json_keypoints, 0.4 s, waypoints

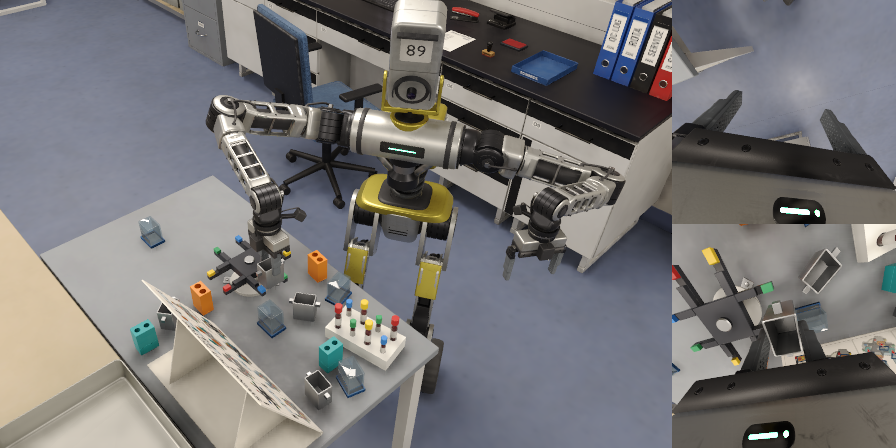R 445 -253 153, 1 0 -100, 57 82 0, 39. L 299 370 173, 0 0 -100, -46 89 0, 110. Base. Camera 1452 186 1202, -74 -20 -64, -27 96 2
{"right": {"points": [443.8, -253.0, 273.1, 427.8, -277.4, 152.9, 461.5, -228.5, 153.2]}, "left": {"points": [299.0, 369.9, 292.9, 269.3, 427.3, 172.7, 329.2, 311.9, 173.1]}, "base": [0.0, 0.0, 0.000]}

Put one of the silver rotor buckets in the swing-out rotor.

{"right": {"points": [418.8, -270.8, 267.1, 404.6, -293.6, 147.1, 432.5, -248.0, 147.0]}, "left": {"points": [299.2, 370.2, 292.9, 269.5, 427.7, 172.7, 329.4, 312.4, 173.0]}, "base": [-0.5, 0.1, 0.000]}
